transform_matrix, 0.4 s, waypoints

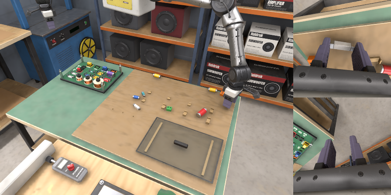R 360 -361 228, 0 0 -100, -38 -93 -1, 32. L 163 792 40, 0 0 -100, 99 -13 0, 47. Base. Camera 1029 918 744, -60 -46 -66, -60 80 0
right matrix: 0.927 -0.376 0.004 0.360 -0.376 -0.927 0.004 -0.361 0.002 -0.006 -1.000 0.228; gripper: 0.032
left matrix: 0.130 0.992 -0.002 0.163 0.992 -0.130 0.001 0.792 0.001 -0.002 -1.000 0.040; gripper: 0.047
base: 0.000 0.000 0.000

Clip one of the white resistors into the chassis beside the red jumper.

right matrix: 0.927 -0.376 0.004 0.360 -0.376 -0.927 0.004 -0.360 0.002 -0.006 -1.000 0.228
left matrix: 0.233 0.972 0.000 0.186 0.972 -0.233 0.000 0.717 0.000 0.000 -1.000 0.073; gripper: 0.037
